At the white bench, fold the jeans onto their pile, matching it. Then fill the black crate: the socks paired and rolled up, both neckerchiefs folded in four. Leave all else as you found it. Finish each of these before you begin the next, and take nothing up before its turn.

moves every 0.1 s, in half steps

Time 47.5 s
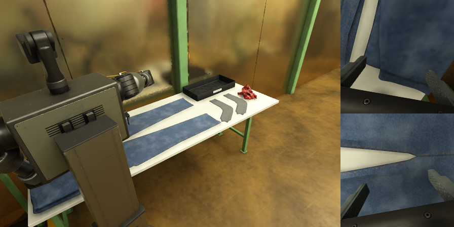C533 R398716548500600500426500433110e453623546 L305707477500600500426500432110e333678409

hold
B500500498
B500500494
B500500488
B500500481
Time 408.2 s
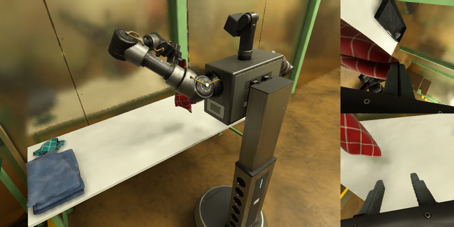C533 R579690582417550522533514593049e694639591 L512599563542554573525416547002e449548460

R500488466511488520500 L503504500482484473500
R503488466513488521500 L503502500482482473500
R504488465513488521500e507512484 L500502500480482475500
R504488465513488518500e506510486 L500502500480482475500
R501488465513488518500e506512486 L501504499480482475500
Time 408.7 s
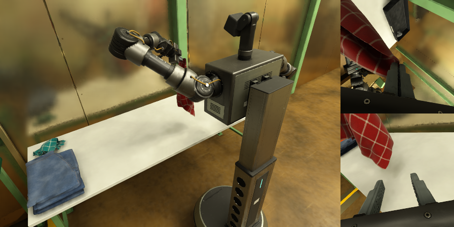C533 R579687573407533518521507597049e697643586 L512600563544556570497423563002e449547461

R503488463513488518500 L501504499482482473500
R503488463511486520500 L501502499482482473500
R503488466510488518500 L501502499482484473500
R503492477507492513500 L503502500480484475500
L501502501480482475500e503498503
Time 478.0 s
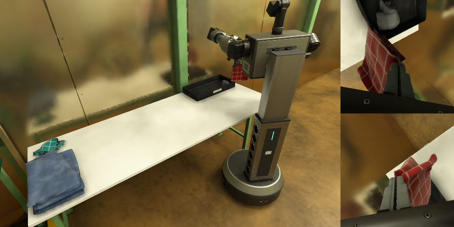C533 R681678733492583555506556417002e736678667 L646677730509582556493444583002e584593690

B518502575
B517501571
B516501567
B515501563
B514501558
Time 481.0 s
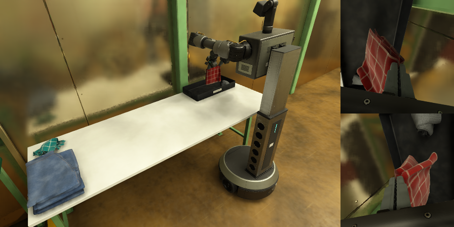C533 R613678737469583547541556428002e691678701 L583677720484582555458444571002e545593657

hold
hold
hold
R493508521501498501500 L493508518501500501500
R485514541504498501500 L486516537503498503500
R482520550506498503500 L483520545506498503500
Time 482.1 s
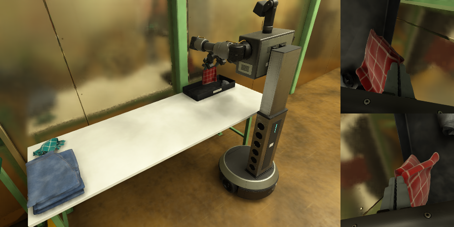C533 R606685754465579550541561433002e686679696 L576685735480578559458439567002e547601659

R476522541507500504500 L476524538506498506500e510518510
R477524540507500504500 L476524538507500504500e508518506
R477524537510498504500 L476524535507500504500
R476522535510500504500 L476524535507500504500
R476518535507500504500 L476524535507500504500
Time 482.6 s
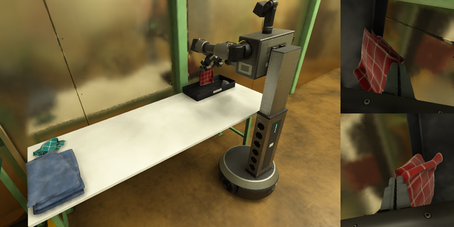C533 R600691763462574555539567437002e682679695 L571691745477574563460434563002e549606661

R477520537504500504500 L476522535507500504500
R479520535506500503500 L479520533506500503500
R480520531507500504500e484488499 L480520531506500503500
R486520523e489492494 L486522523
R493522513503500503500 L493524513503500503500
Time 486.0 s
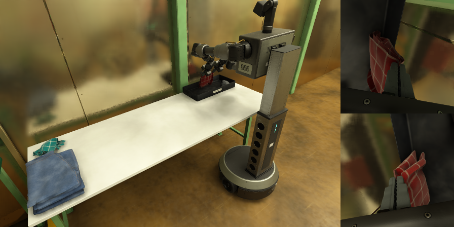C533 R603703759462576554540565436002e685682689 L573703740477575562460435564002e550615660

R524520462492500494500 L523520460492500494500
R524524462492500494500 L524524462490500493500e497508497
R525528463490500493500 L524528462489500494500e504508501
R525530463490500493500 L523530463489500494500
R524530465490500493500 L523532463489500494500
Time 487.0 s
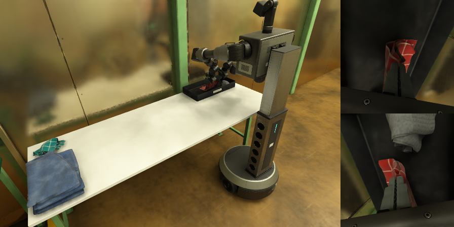C533 R614719741471587540546549426002e694689680 L585720722486586549454451574002e550624658

R518538473492500494500 L517536472492500494500e508518500
R517536475493500496500 L516536473493498496500
R516534476494500497500 L513534476494500497500
R514534477494500497500 L513534479494500497500
R513534482494500497500 L511534480494500497500
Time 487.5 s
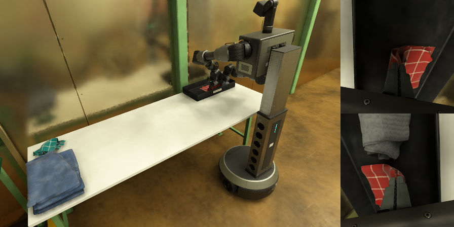C533 R618729734474590534548543423002e696691675 L589729716489589543452457577002e552629658

R510530484496500496500 L510530482494500497500
R507520490497500497500 L506520489
R504508496
L500500500
hold
hold
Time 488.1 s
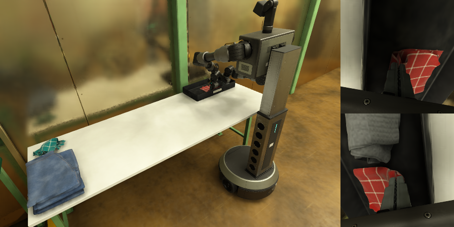C533 R619732733475591533548541423002e697692673 L590732714490590542452459577002e553632657

R500502500497500497500 L500504500497498497500
R501508499493500496500 L500508497493498496500
R501510499492500494500 L500512497492500494500
R501510499492500494518 L501510499492500494518
R500506500
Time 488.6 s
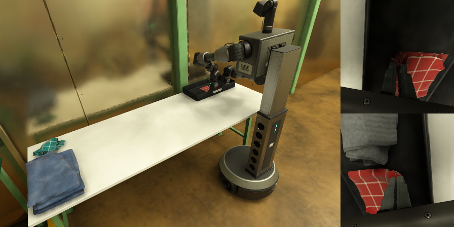C533 R619734733478594528550535421002e694691672 L590734714493593537450465579014e553633657

hold
L501500499
hold
hold
R501498499 L500498500
R503490497 L503490497
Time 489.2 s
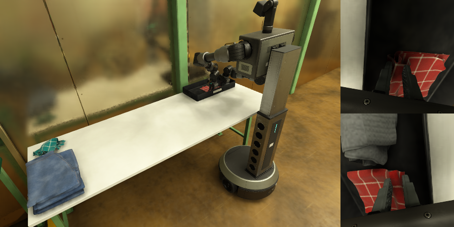C533 R619734732479594527550535420020e694691673 L590734714494593536450466579020e553633657

R504482493 L503480494
R506472492 L506472492e494478506
R507466490 L507464490
R507456490 L506456489
R508450489501500501500 L506450489501500501500
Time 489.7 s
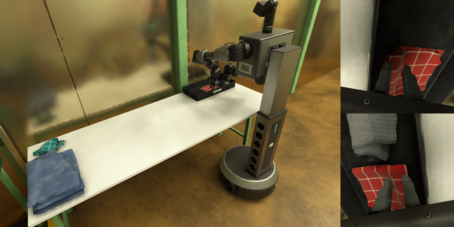C533 R621727730479594528550535420020e696691674 L591727712494593537450465579020e551628658

R507442487504500501500 L507444487503500503500
R507440487506500503500 L508440489504500504500
R504458493 L506458492
R503484497
hold
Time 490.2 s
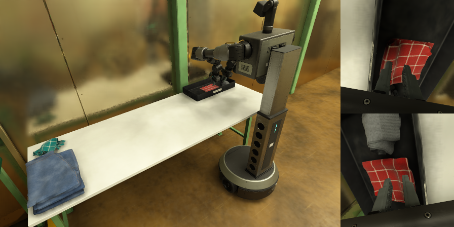C533 R622716728477592530549538422020e700691678 L593716709492592539451462578020e549622658

hold
hold
R508490500504492499500 L492488494496510507500
R516478499511482497503e527500516 L482476487493520516503e501462510
R520474500517478497500 L476468484492526520500
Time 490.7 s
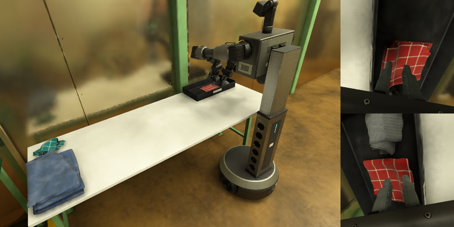C533 R624714728476592532554540426020e702691679 L590714708490592537458462582020e549618659

R520474500517478497504 L475470483490526521500
R520474497514478497500 L472472483490524521500
R518474496514478497500 L472472483490524521500
R518474499517478497500 L472472483490524521500
R518474499517476497500 L473472482490526521503
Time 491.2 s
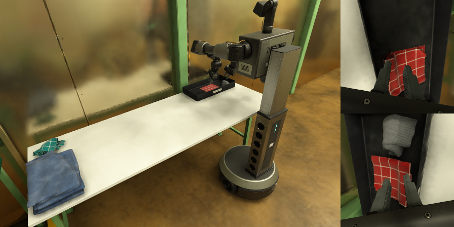C533 R628707727472587540568548444024e711691682 L584706704481592533484464592023e550609661

R520474497516476496500 L473474482490526521500
R518476496514478497504 L473476482490524521500
R517476497516478499500 L472476480492524520500
R517476497517478497505 L472478480492524520500
R520474497517478497500 L472480480490524521500
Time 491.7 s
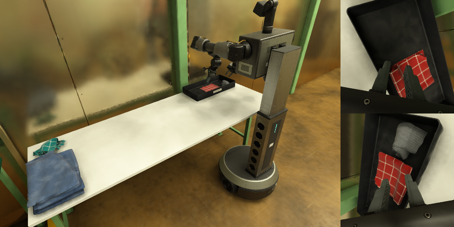C533 R633701727465582545578552466029e718691682 L577700699471590532511470595026e550602662

R518476496516478496500 L473482479490524521504
R520476497514478497500 L473482479490526521500e511474508
R518476496517478497500 L472484477490526521500
R517476494518478499500 L473486476487524518500
R518476496521476499503 L473488476483524517500
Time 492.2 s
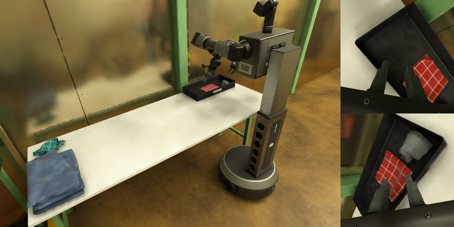C533 R638694726458576549584553490029e725691678 L570696694462587531537483592030e552596662

R517476497521476499500 L473488476477526517500
R517476497523476500500 L473490473475526517500
R516476496523474500500 L473490473475526514500e501476499
R516476496521476501500e494514449 L473490473476526513500e511466503
R511478497518482501500e493506487 L476490479482520513500e513468504
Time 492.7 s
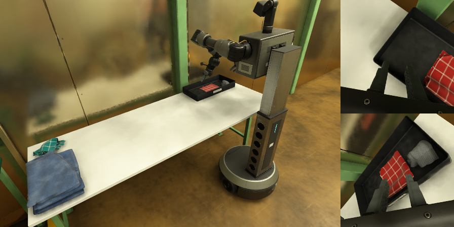C533 R642688724447566552583552519032e728694668 L563693687456587523558508581030e552590662

R511486500514486500500e497498520 L483494483486514509500e510482504
R499486499513488501500e504482572 L489496489489512506500
R493484496511488503500e519452637 L489496492489512506500
R510498501508492497500e531424670 L489496492490510507500
R520508506e531424641 L493498493
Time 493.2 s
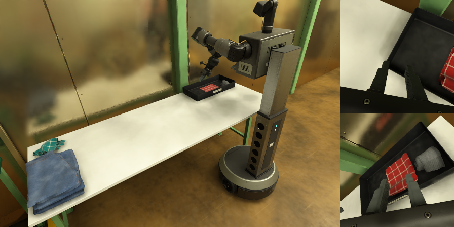C533 R643684723440560553580550534032e731686690 L559692684453586519566520573030e553587662

R516508504e526432605
Re517440582 L501498499500500500500
Re513446566
Re514456548
R500500500e518468530
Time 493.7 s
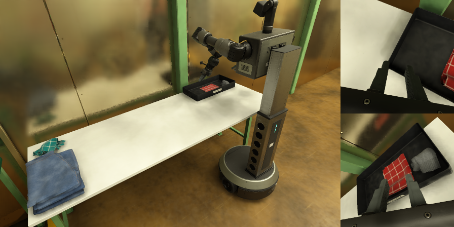C533 R645685724441560554580549534032e737671710 L559692684452586519566521572030e553587662

Re521476518
Re523480514 L500500500
Re521482510
Re523484506
Re521486504
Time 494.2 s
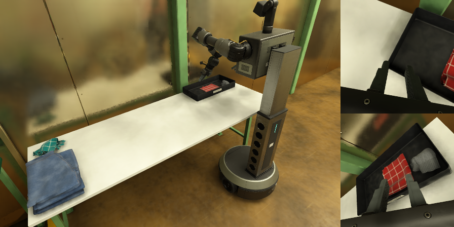C533 R645685724441560553580549534032e742666713 L559692684452586519566521572030e553587662

Re523488503
Re520488503
Re518490501
Re518490501
Re517492500
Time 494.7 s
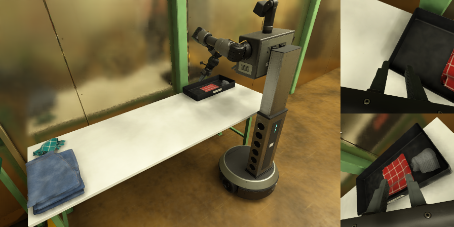C533 R645685724441560553580549534032e747664714 L559692684452586519566521572030e553587662

Re516492499
Re516494499
hold
Re513496499
hold
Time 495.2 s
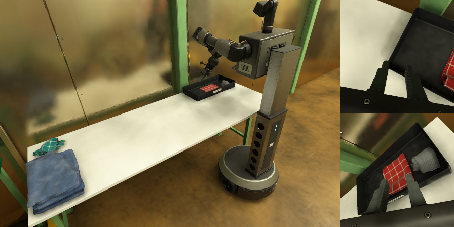C533 R645685724441560553580549534032e750663713 L559692684452586519566521572030e553587662

hold
R500498497500498500500e511502494 L497498497499502501500
R506490494508490500500e531526455 L487496487490510507500
R516484493517480500503e544534433 L477492477480520511500
R521478490523474500500e549522439 L473490470476526513500
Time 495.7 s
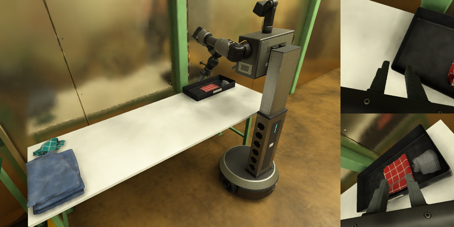C533 R646684723437558552578547541032e756666706 L556691682450585516570529566030e554586662

R520474491525474500500e549498462 L470490470475528514503
R517476491525474500500e548484477 L469492469476528516500
R517476494524474501500e545472486 L469492472476526516500
R517478494524474501500e548468491 L467492470475526517500
R518478490523474500500 L469492472473526516500
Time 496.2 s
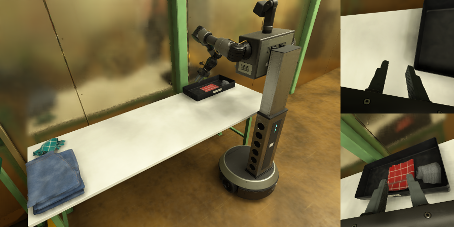C533 R650678721426547548565535567035e768662700 L549689674442581511577550539033e554585662

R520478489523476500500 L467492470473528516500
R518478490524476501503 L469494469476526516500e510494507
R517478489524474501500 L467494468476526516500e514498508
R518478490523474500500 L467494470476526516500e510504507
R518480490523474500500 L467496468475526514500e493516499
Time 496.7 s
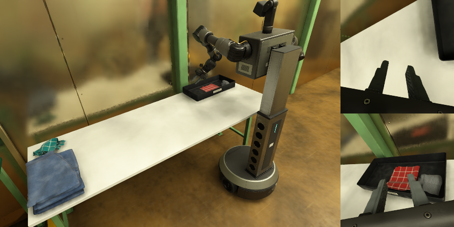C533 R655672718416538539548519586038e779651700 L540688666434574509575566508033e556585663

R517482489521476501500 L470498470477526514500e486522497
R511488491514484500500 L479500479484516510500e489520497
L492500492
hold
L501498501500500500500
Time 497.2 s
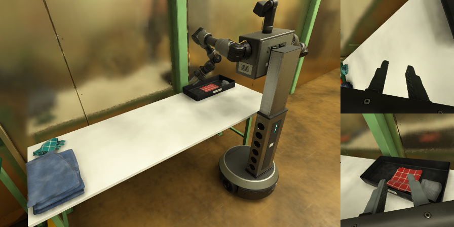C533 R658669717412535533538510592038e784644700 L536687662430571509570571491033e554588663

hold
L500500500 B496500500
B484500500
B468500500
B455500501
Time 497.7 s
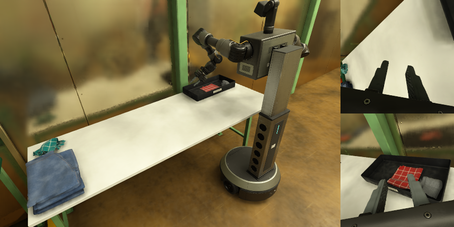C533 R660670713412535532538510592038e787644694 L539688658430571508570570491033e557588657

B450500501
B453500500
B463500500
B479500500
B494500502
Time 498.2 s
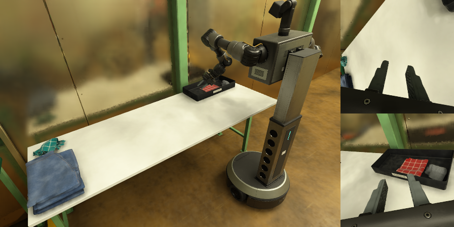C533 R673669691412534533538509592038e798644676 L551686637430570509570571492033e568588639

B500500506
B501500513
B500500520
B500500526
R499498496 L500498494 B500500532
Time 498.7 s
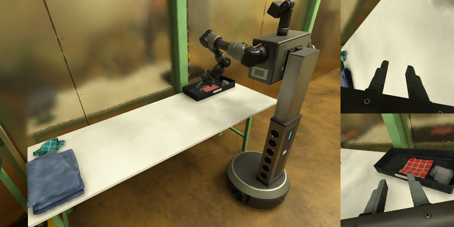C533 R666669692410534528533510594038e792644683 L547687630429571505570571495033e565588632

B500500539
B500500545
B500500551
L500500497 B500500556
B500500560
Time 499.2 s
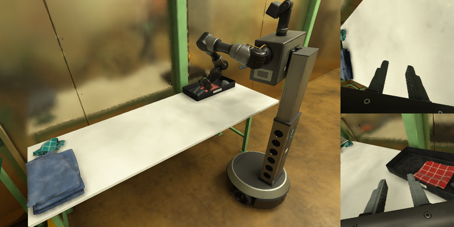C533 R645670687407534511516510598038e771644700 L540687606430571492570571508033e557588610

L500500497 B500500565
R497500500 B500500570
B500500573
L500500497 B500500576
B500500579
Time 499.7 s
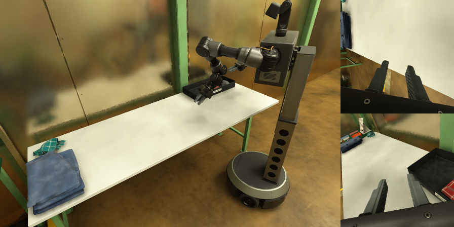C533 R617670674407534486489510599038e735644719 L537687567434571474566571526033e552588576

B500500581
B500500584
B500500585
B500500584
B500500584
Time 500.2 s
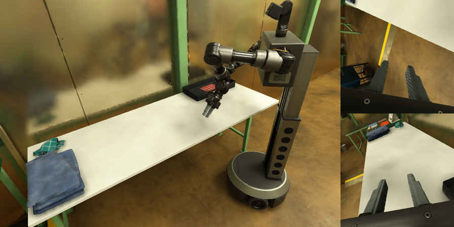C533 R590670648416535458459510591038e688644729 L548687522446571455554571545033e559588535

B500500583
B500500584
B500500581
B500500579
B500500576
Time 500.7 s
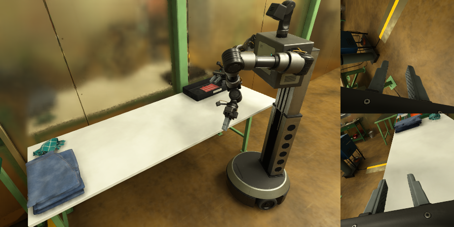C533 R573670617433535434433510574038e642644723 L571687483462571440538571560033e578588500

B500500574
B500500569
B500500566
B500500561
R501500501 B500500557
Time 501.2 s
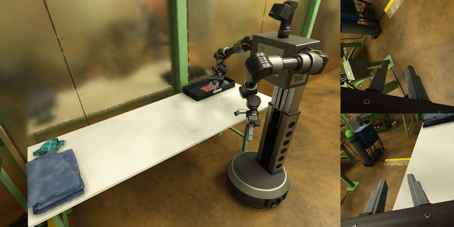C533 R566670587452535419416510554038e605644708 L599687458479571433521571567033e601588475

L499500501 B500500551
B500500545
B500500540
B500500534
R500500503 B500500528
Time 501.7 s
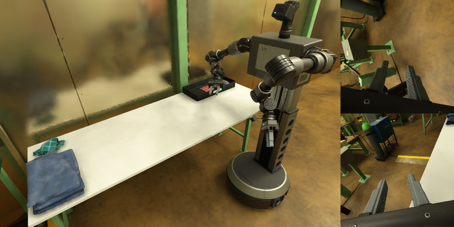C533 R566670568466535412408510539038e585644693 L620687446490571430510571570033e619588463

B500500521
L499498501 B500500514
B500500507
B501500502
L499500501 B504500500
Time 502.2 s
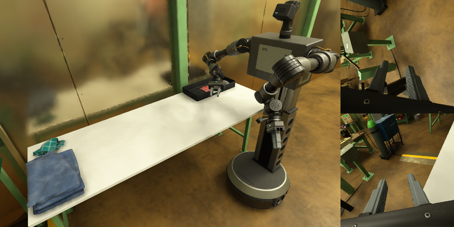C533 R567670562470535411407510535038e579644689 L626687443493571430506571570033e625588460

B509500499
R499500499 B515500499
B520500500
B524500500
B529500500
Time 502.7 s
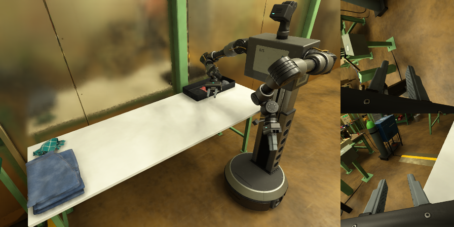C533 R560669558470534411407510535038e572644684 L618687438493571430506571570033e617588456

B534500500
B537500500
B542500499
B546500499
B550500500
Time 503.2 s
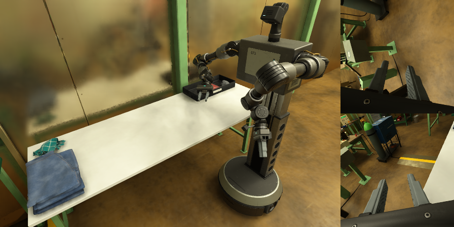C533 R542669547470534411407510535038e554644673 L600687427493571430507571570033e599588444

B553500500
B557500500
B561500500
B563500500
B566500500
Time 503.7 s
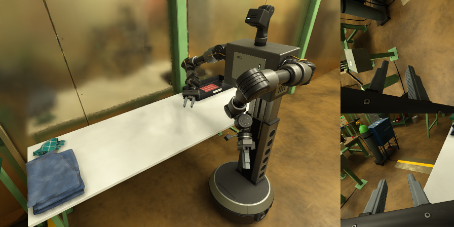C533 R515669530470534411407510535038e528644656 L574687410493571430507571570033e572588427

B568500500
B569500500
B571500500
B573500500
B574500500
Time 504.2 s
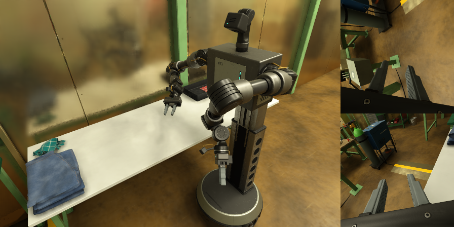C533 R483669509470534411407510535038e495644635 L541687389493571430507571570033e540588407

B574500500
B574500500
B576500500
B575500500
B573500500
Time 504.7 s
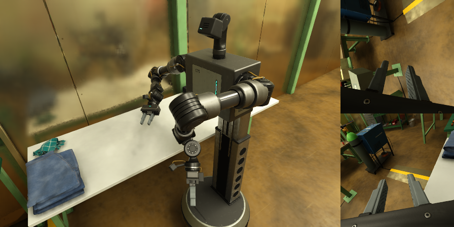C533 R448669487470534411407510535038e461644613 L507687367493571430507571570033e506588385

B572500500
B572500499
B571500499
B567500500
B565500500
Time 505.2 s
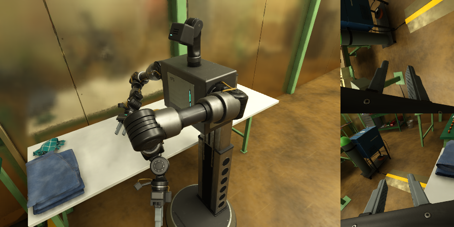C533 R415670466470535411407510535038e428644593 L474687347493571430507571570033e473588364

B563500500
B560500500
B557500500
B553500500
B549500500
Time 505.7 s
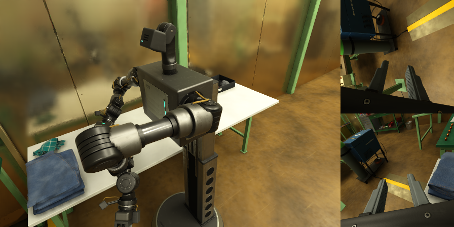C533 R390670450470535411407510535038e401644575 L449687331493571430507571570033e446588347

B546500500
B543500500
B538500500
B534500500
B529500500
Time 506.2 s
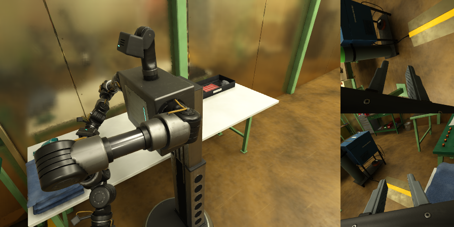C533 R369670437470535411407510535038e382644563 L428687317493571430507571570033e427588335

B524500500
B519500500
B515500500
B509500500
B504500500
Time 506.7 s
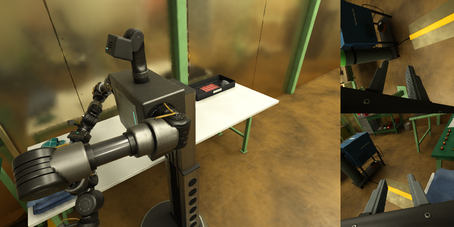C533 R361670432470535411407510535038e374644558 L420687312493571430507571570033e419588330

B502500498
B501500492
B502500485
B503500478
B505500471
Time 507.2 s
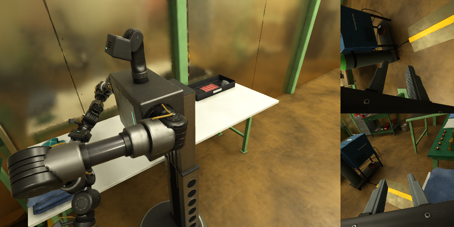C533 R360669436467534412408510539038e378644562 L414687314490571430509571570033e413588332

R499500501 L497500500 B506500464
R500500503 L499500501 B507500458
B508499452
B509499447
L499500501 B509499442
